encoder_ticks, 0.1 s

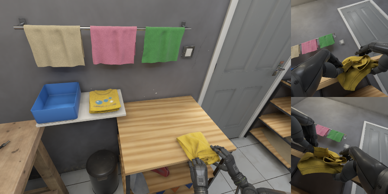R joints 11 47 -57 107 -108 -51 145, 437 -135 7, 87 41 -28, 31 0 95, 66, tips 15 13 124, 21 102 125, 4 84 126, -12 82 122, -27 85 109. L joints 50 26 -108 112 -68 -84 116, 407 -31 25, 82 -41 -40, -44 0 -90, 0, tips 14 -41 125, 22 -49 125, 3 -50 126, -13 -47 122, -28 -49 109. Torso joints 235. Base. Camera 62 390 731, 78 -24 -58, -25 -97 6
2170,2578,1400,3270,816,1463,3702,66,15,13,124,21,102,125,4,84,126,-12,82,122,-27,85,109,2619,2345,822,3328,1269,1092,3364,0,14,-41,125,22,-49,125,3,-50,126,-13,-47,122,-28,-49,109,235,0,0,2048

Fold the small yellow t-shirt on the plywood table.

2165,2581,1401,3279,819,1462,3696,61,15,16,124,21,104,125,4,79,126,-12,77,122,-27,80,109,2619,2345,822,3328,1269,1092,3364,0,19,-71,110,19,-32,117,5,-40,121,-13,-48,122,-28,-50,109,235,0,0,2048
